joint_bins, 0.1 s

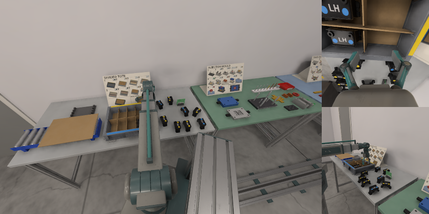R joints 66 93 66 63 0 -93 -103, 292 -535 98, 0 0 -100, 60 -80 0, 84. Torso joints 656. Base. Camera -19 93 799, 23 -67 -70, -95 -32 0

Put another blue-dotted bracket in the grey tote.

133 127 138 138 129 128 119 223 128 128 128 128
